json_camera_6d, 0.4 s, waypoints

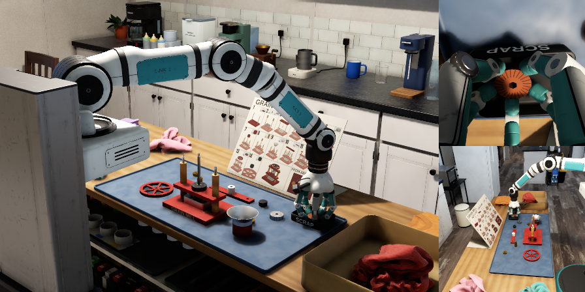R 290 211 1707, 0 94 34, 18 -33 93, 37, tips 0 -26 147, 26 -8 147, 16 22 146, -16 22 147, -24 -8 147. Base. Camera 804, 0 -94 -34
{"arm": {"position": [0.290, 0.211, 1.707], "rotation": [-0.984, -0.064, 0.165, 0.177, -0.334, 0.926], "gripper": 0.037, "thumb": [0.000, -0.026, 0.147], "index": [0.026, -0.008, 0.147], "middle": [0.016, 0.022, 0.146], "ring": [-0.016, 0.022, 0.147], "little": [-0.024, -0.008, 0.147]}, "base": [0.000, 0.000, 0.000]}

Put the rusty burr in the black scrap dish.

{"arm": {"position": [0.289, 0.212, 1.707], "rotation": [-0.984, -0.065, 0.164, 0.176, -0.335, 0.926], "gripper": 0.041, "thumb": [0.000, -0.027, 0.147], "index": [0.028, -0.009, 0.147], "middle": [0.017, 0.024, 0.147], "ring": [-0.015, 0.023, 0.146], "little": [-0.025, -0.008, 0.147]}, "base": [0.000, 0.000, 0.000]}
